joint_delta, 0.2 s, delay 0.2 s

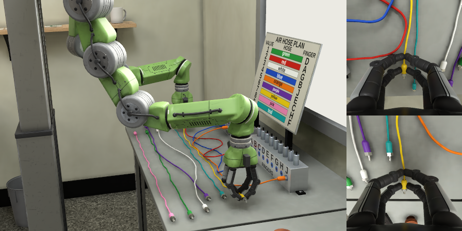R joints 28 13 6 80 139 121 109, 463 -400 837, 0 0 -100, 100 3 0, 0, tips 18 -6 144, 18 4 144, -18 11 145, -18 -12 145. L joints 18 -7 40 61 142 114 119, 471 325 837, 0 0 -100, -100 8 0, 0, tips 19 6 145, 18 -6 145, -18 -11 146, -18 11 146. Torso joints 809. Base. Camera 26 -1530 1429, 20 94 -28, 97 -22 -4

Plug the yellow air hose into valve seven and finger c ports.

R427471582542395665278500t500516492i500478485m500470483r500530483 L442491573493450591320500t500482490i500525484m500531483r500469483 B500500500
